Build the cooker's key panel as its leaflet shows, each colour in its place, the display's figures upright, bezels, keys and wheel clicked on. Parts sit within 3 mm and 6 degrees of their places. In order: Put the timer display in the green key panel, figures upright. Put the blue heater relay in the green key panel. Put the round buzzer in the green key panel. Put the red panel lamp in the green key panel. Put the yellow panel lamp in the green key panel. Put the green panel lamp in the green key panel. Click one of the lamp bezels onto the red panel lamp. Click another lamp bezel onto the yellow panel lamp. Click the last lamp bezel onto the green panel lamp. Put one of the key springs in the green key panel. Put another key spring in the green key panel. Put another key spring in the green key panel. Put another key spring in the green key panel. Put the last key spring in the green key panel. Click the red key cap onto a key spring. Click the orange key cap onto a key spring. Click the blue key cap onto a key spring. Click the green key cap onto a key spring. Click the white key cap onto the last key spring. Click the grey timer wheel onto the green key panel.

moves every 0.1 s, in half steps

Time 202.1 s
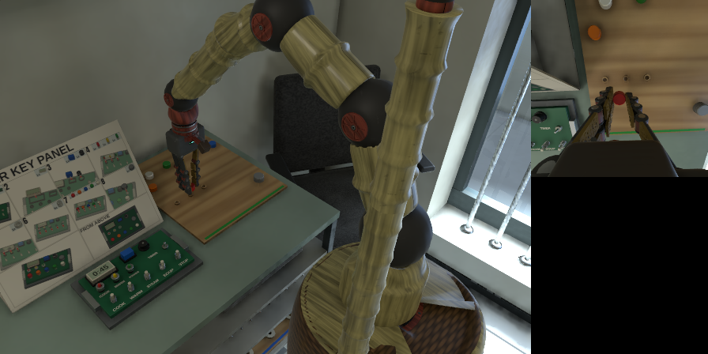C539 R453716506499600501570500572022e511577452

R499498400
R493496402
R489496400
R485496401
R479496403
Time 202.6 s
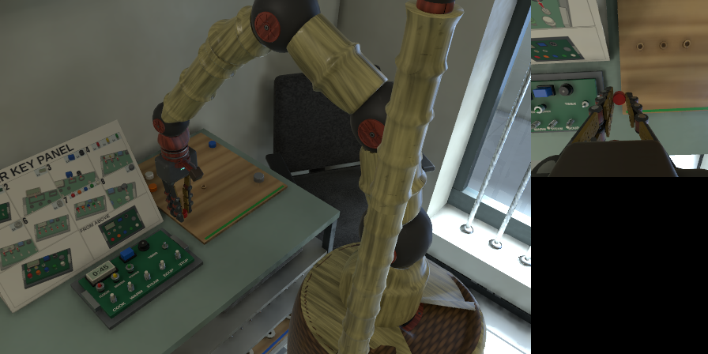C539 R450716480500600501570500572022e511571438

R476496405
R472498403
R466498405
R458496406
R454496407
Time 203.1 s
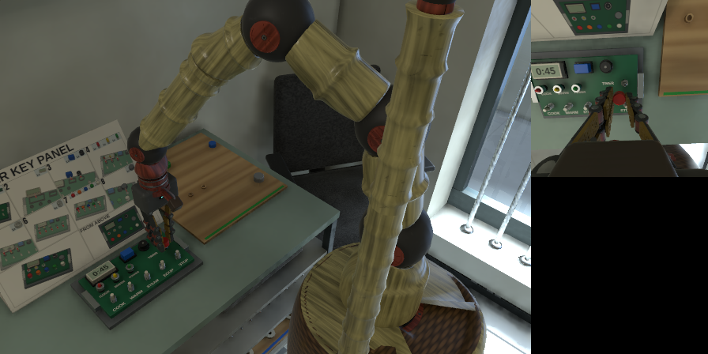C539 R442716457500600500570500572022e508570426

R450496408
R446496410
R445496414
R448498422
R449498433
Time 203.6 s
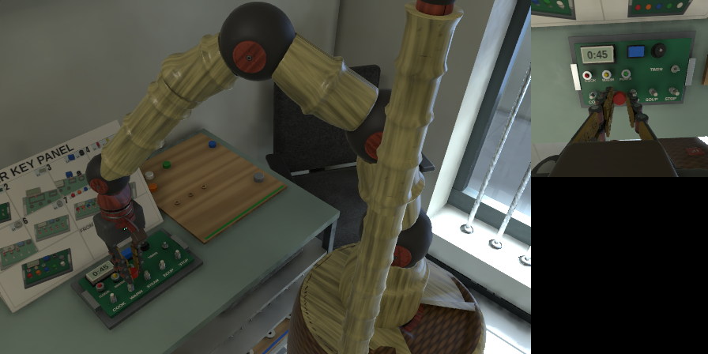C539 R427716430500600500570500572022e500573416

R460500448
R468502461
R481504475
R489504486
hold
